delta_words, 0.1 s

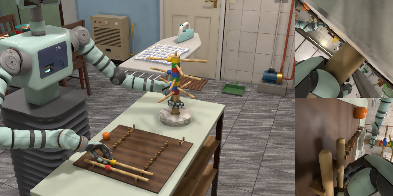R -184 807 1119, 66 67 -34, 47 -1 88, 12, tips 13 26 104, 18 50 106, 4 51 105. L 159 741 1486, 73 0 -69, 69 0 73, 0, tips 14 -37 101, 17 -54 103, 4 -42 102. Base. Camera 1657, -1 42 91, 100 2 0

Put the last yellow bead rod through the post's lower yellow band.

R right 0 close 4t500503501i500500500m500499500 L up 1 tipaway 0 open 9t499508501i500494501m500492501 B500500500
